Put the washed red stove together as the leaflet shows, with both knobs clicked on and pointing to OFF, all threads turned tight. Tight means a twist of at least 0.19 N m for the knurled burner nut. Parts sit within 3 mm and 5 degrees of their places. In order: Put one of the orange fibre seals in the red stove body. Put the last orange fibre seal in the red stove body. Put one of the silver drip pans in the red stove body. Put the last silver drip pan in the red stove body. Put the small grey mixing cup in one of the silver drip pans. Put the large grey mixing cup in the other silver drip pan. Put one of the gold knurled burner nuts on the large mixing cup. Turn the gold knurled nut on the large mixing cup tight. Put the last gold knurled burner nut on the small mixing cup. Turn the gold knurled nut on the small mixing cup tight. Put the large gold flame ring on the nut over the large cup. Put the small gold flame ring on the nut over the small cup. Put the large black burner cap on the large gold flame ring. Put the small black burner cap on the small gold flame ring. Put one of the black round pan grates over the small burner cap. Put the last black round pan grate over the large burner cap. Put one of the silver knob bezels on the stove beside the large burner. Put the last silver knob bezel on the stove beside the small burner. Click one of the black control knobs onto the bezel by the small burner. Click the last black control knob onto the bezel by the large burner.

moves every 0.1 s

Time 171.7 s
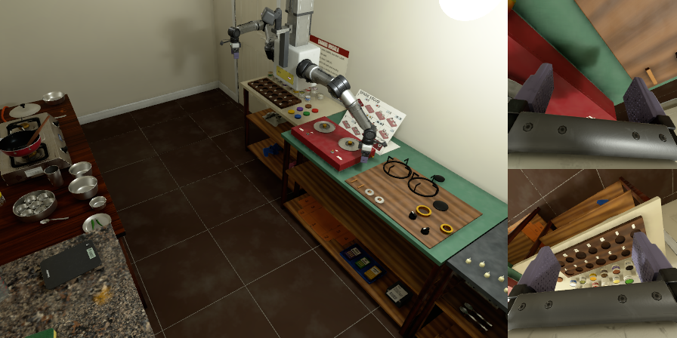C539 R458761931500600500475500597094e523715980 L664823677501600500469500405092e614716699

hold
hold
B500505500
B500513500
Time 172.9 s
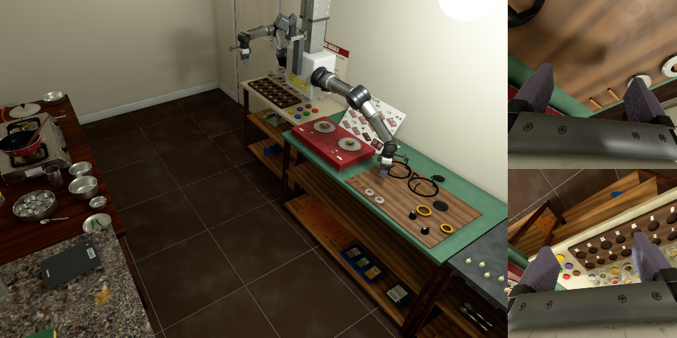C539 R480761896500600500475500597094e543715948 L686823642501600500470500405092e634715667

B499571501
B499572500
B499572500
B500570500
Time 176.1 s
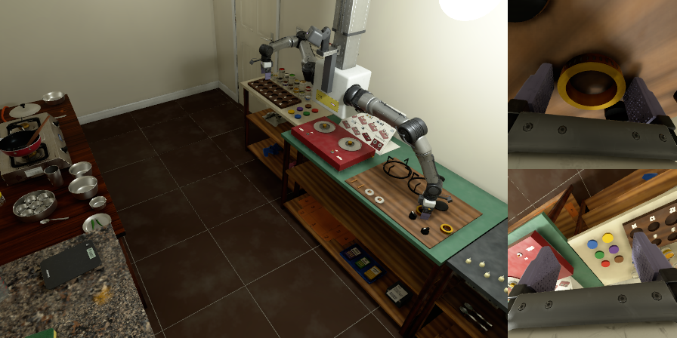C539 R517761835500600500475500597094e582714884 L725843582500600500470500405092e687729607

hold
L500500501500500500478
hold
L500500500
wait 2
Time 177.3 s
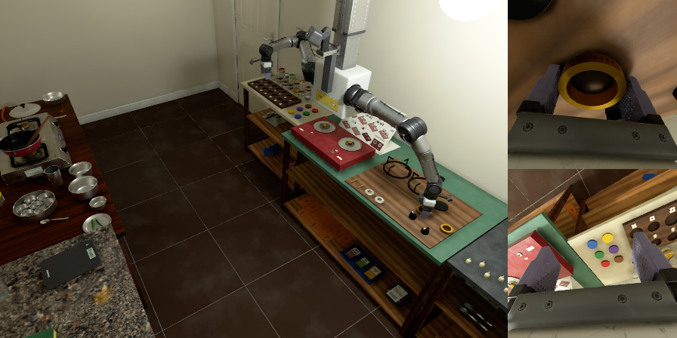C539 R517761836500600500475500597094e582715884 L725842582500600500470500405075e686727606

L492471521
L488469535
L485471546
L483473552
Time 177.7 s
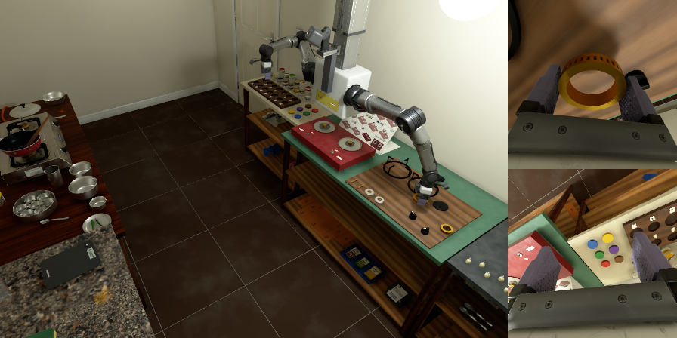C539 R517761835500600500475500597094e582715884 L720829595500600499470499405075e681712607

L482474554
L482475553
L482477551
L485480544
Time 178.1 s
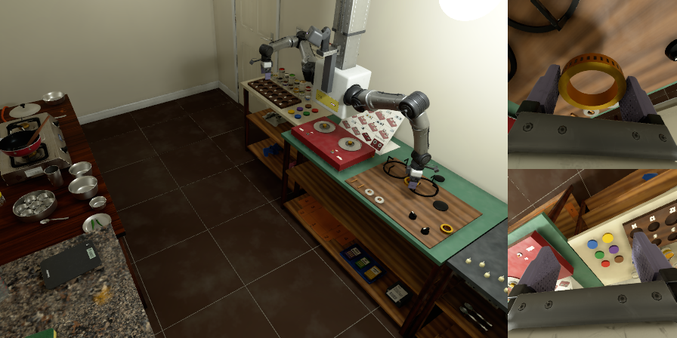C539 R517761835500600500475500597094e582714884 L712818617500600499470499405075e683696614

L489485533
L493491519
L496497508
hold
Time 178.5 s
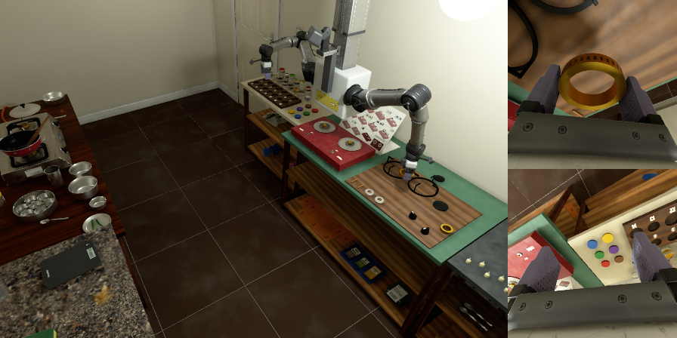C539 R517761836500600500475500597094e582715885 L709814626500600500470500405075e684691617

L500500500
hold
B500498500
B500494500
B500487500
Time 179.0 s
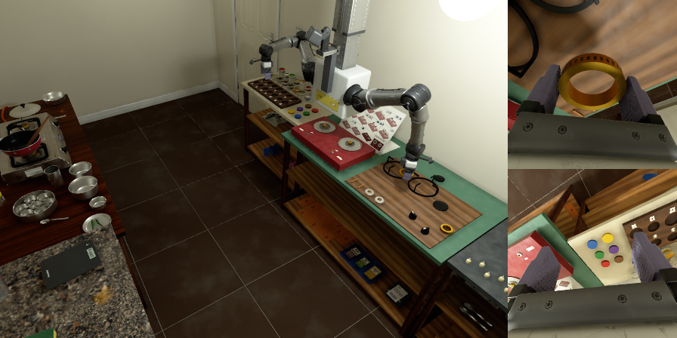C539 R516761836500600500475500597094e582714885 L709814627500600500470500405075e683691618

B500480500
B500473500
B501467500
B501461500
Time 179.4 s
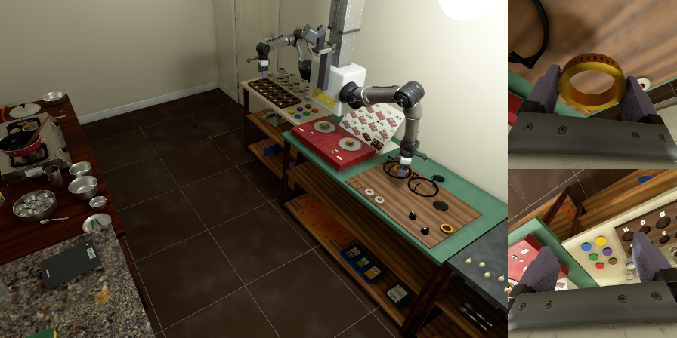C539 R512761843500600500475500597094e576714894 L704814634500600500470500405075e678691627

B500455500
B500449500
B501444500
B501440500
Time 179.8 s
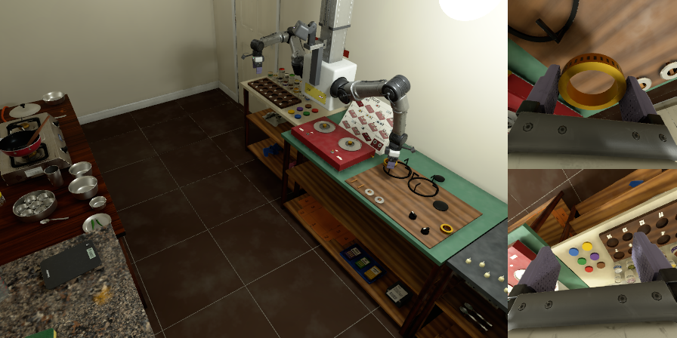C539 R500761863500600500475500597094e565714912 L692814654500600500470500405075e667691644

B500437500
B500433500
B501430500
B501427500
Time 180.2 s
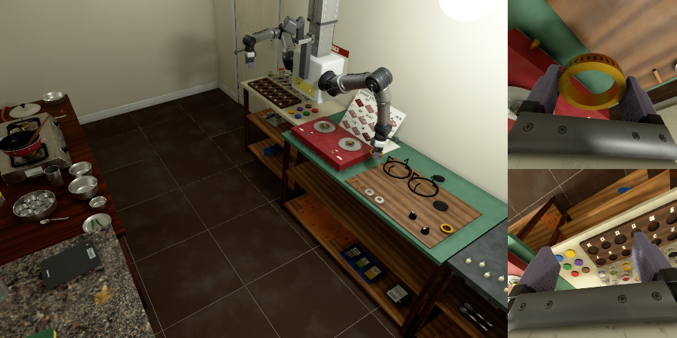C539 R485761886500600500475500597094e551714935 L678814677500600500470500405075e652691668

B501425500
B501425500
B501425500
B501425501
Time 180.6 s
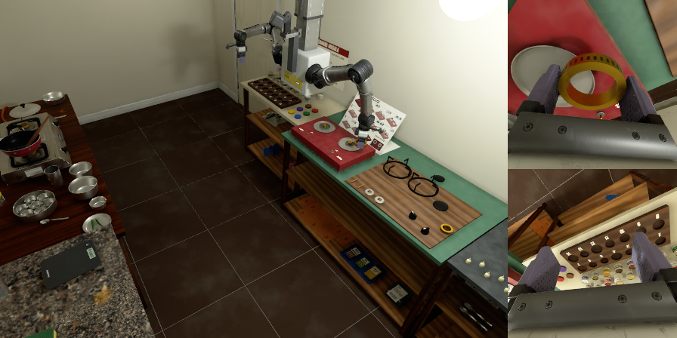C539 R468761913500600500475500597094e534715962 L661814704500600500470500405075e636691695

B500425501
B500427500
B501430500
B501432500
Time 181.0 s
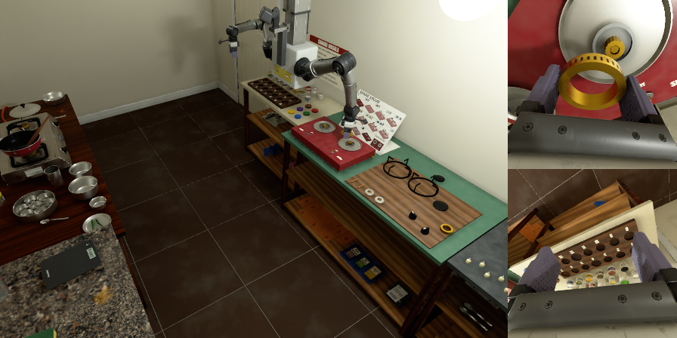C539 R454761937500600500475500597094e518714988 L647814728500600500470500405075e620691721

B500436500
B500439500
B501444500
B501449500
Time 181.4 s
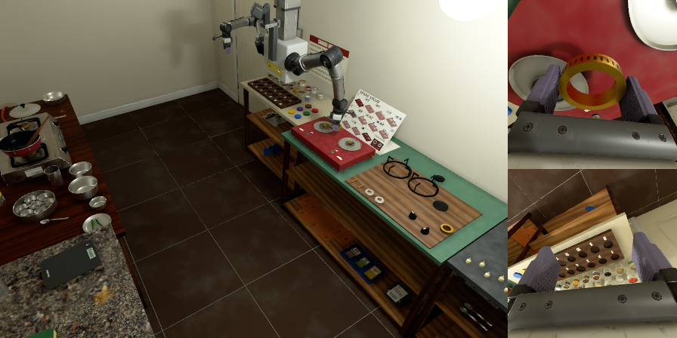C539 R440761959500600500475500597094e504715999 L633814750500600500470500405075e606691743

B500454500
B500460500
B501466500
B500472500
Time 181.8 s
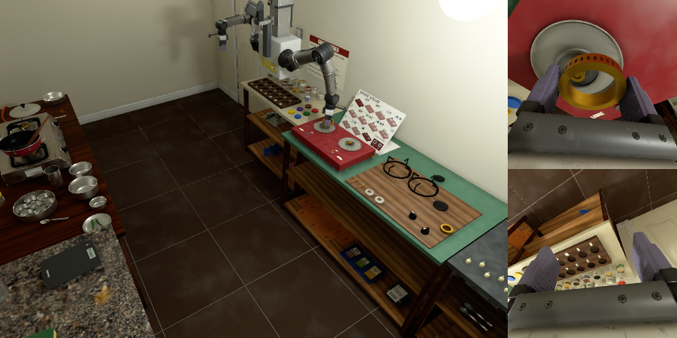C539 R429761976500600500475500597094e495715999 L622814768500600500470500405075e597691758

B500479500
B500486500
B500493500
hold
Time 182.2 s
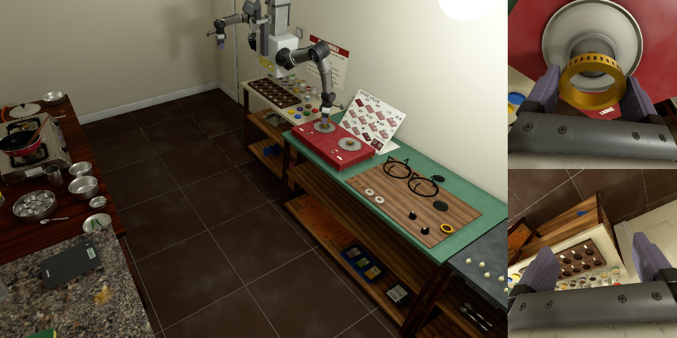C539 R426761982500600500475500597094e491715999 L618814773500600500470500405075e593691764

hold
hold
hold
L500501500
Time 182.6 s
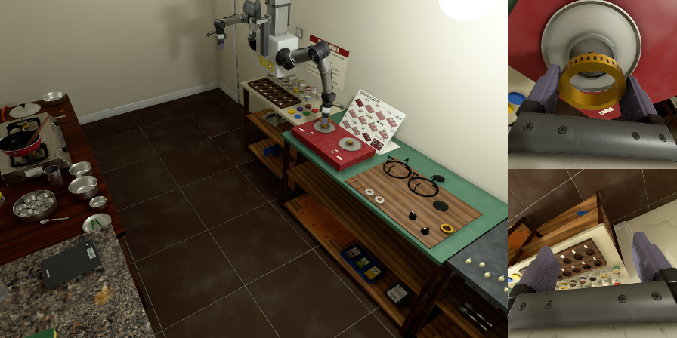C539 R426761982500600500475500597094e491715999 L619814773500600500470500405075e593691763

L501507500
L503515500
L503521501
L502521501
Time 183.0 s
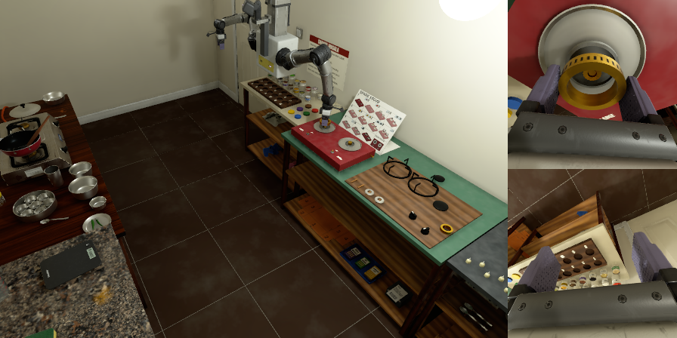C539 R426761982500600500475500597094e491715999 L619820773500600500470500405075e596696762

L500516500
L500511500
hold
L500501500
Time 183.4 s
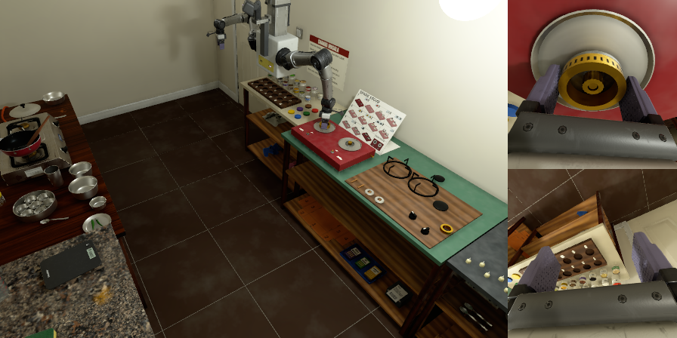C539 R426761982500600500475500597094e491714999 L619825773500600500470500405076e598701760

hold
hold
L500501500500500500510
L500501500500500500509
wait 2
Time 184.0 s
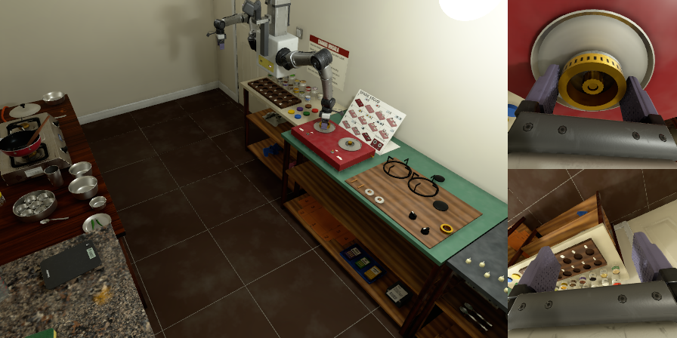C539 R426761982500600500475500597094e491714999 L619825773500600500470500405082e598701760

L500500500
hold
L500496500
L500489500
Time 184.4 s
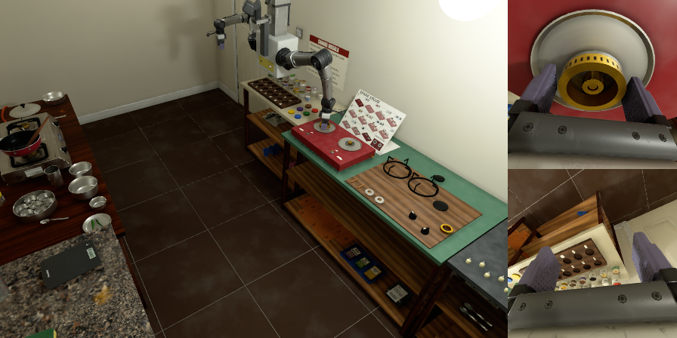C539 R426761982500600500475500597094e491715999 L619825773500600500470500405084e598701760

L502483494
L504480483
L508483468e486488500
L511490454e475502488
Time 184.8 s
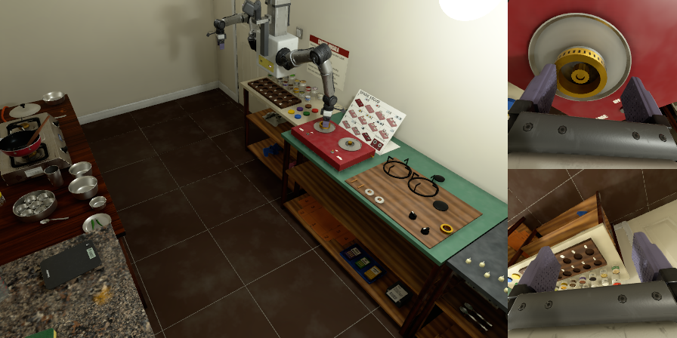C539 R426761982500600500475500597094e491715999 L621818768500600500470500405084e594694762

L512497446e471515481
L512499443
L513500445
L512500448
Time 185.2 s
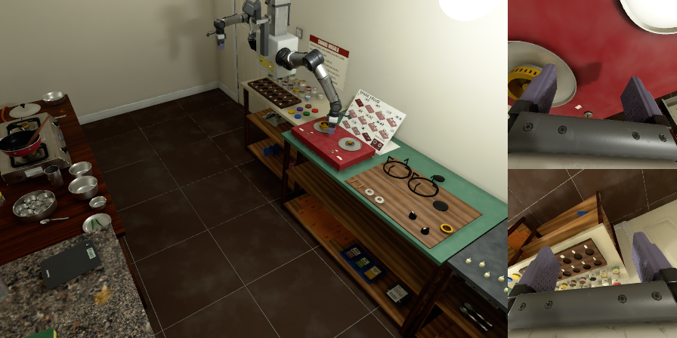C539 R426761982500600500475500597094e491714999 L626816746500600500470500405084e584702755

L510500456
L507500467
L505501481
L502500492
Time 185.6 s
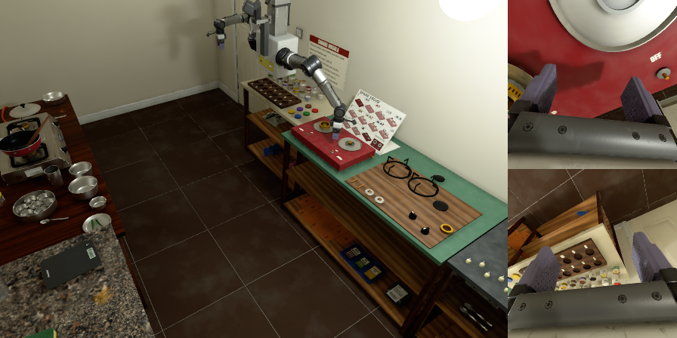C539 R426761982500600500475500597094e491714999 L630816729500600501470500405084e582708752

L500500498
hold
hold
B500502500
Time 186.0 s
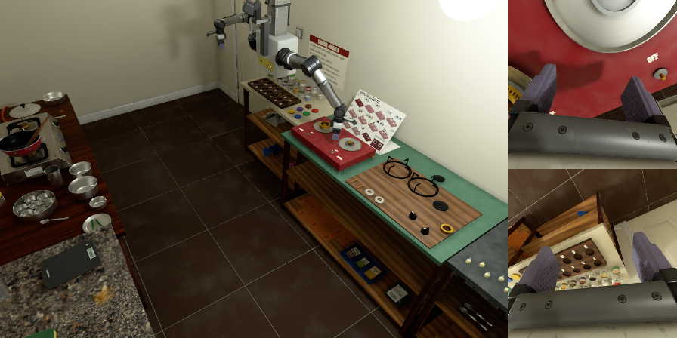C539 R426761982500600500475500597094e491714999 L630816728500600500470500405084e582708752

B500505500
B500511500
B500517500
B500523500
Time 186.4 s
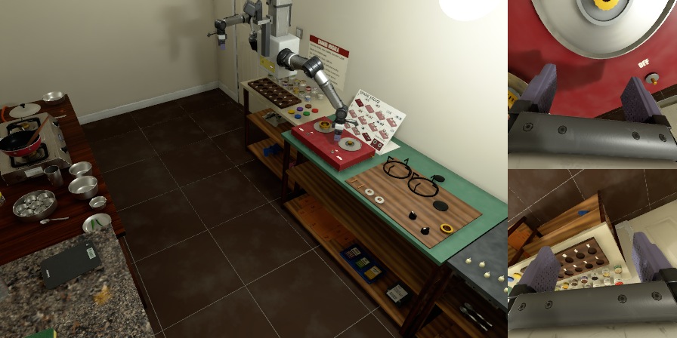C539 R429761977500600500475500597094e493714999 L633817724500600500470500405084e584708748

B500528500
B500534500
B499539499
B499544499
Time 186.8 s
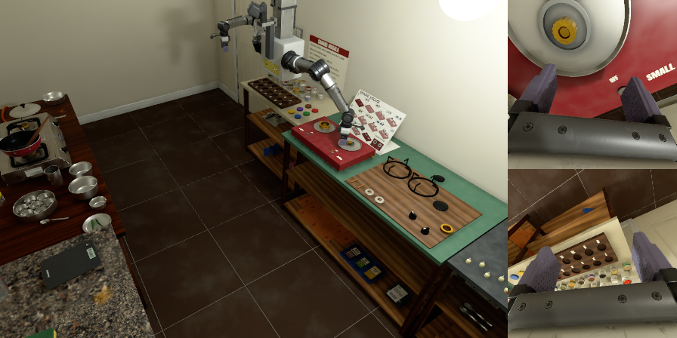C539 R437761965500600500475500597094e501714999 L640817712500600500470500405084e591708737

B500549500
B500553500
B499557500
B499561499
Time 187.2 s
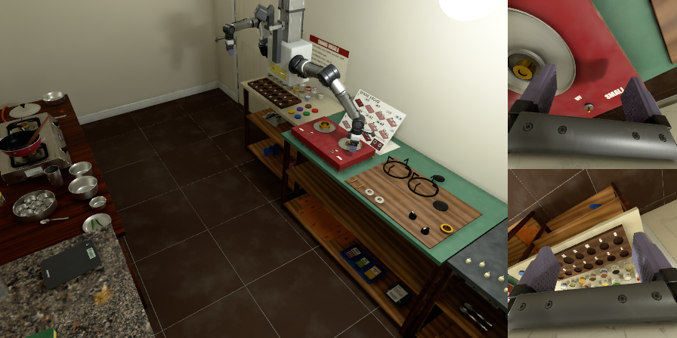C539 R447761948500600500475500597094e512714997 L650816695500600500470500405084e603708718

B500565499
B500568499
B499570500
B498572500
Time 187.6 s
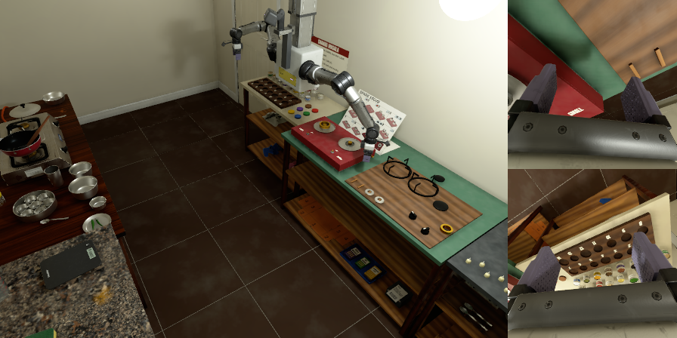C539 R464761921500600500475500597094e527714973 L667816667500600500470500405084e617708694

B499574500
B500576499
B499576499
B498577500
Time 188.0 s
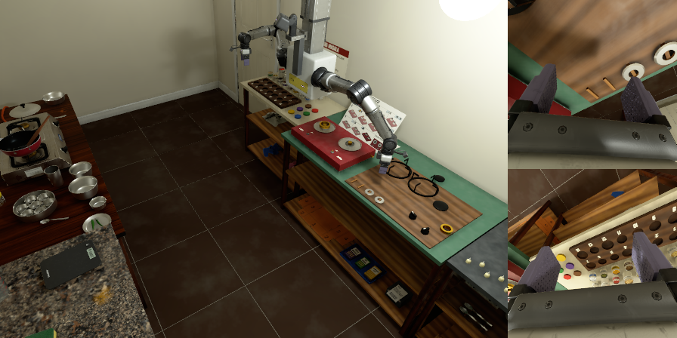C539 R481761894500600500476500597094e544714947 L683816640500600500469500405084e634708667

B499577500
B500576499
B499575499
B498574500
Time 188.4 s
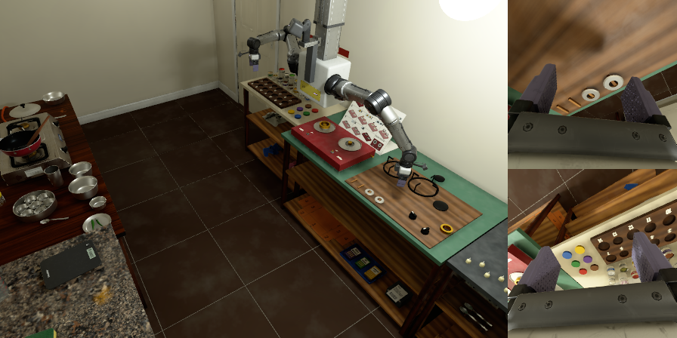C539 R498761867500600500476500597094e561714919 L700816613500600500469500405084e650708640

B499572500
B499570499
B499567499
B499564500
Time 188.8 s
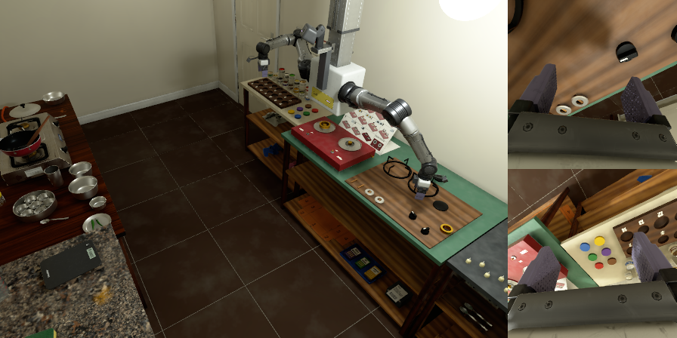C539 R513761843500600500476500597094e577714894 L715816588500600500469500405084e666708615

B499561500
B499557500
B499552499
B499548499
